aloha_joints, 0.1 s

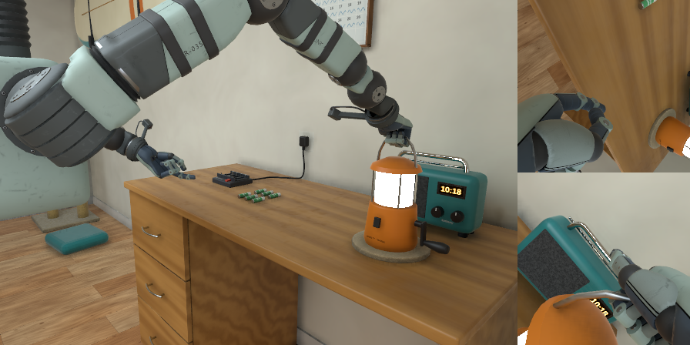R joints 132 20 8 75 4 -6 -21, 703 -300 967, 25 0 -97, 97 0 25, 0, tips 45 84 65, 19 39 47, 4 37 45, -11 36 43. L joints 113 80 45 141 6 10 62, 422 120 931, 46 -87 17, -31 3 95, 0, tips 28 -66 79, 25 -92 102, 5 -34 53, -8 -32 50. Torso joints 649. Camera -53 -723 1114, 64 74 -22, 76 -65 0
[1.979, 1.396, 0.782, 2.457, 0.113, 0.179, 1.085, 0.00, 0.028, -0.066, 0.079, 0.025, -0.092, 0.102, 0.005, -0.034, 0.053, -0.008, -0.032, 0.050, 2.298, 0.342, 0.137, 1.305, 0.077, -0.098, -0.370, 0.00, 0.045, 0.084, 0.065, 0.019, 0.039, 0.047, 0.004, 0.037, 0.045, -0.011, 0.036, 0.043, 0.649]

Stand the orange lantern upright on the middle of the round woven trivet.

[1.979, 1.396, 0.782, 2.457, 0.113, 0.179, 1.086, 0.00, 0.028, -0.066, 0.079, 0.024, -0.092, 0.102, 0.005, -0.034, 0.053, -0.008, -0.032, 0.049, 2.298, 0.341, 0.137, 1.306, 0.078, -0.099, -0.370, 0.00, 0.045, 0.084, 0.065, 0.019, 0.040, 0.046, 0.004, 0.039, 0.044, -0.011, 0.037, 0.042, 0.649]
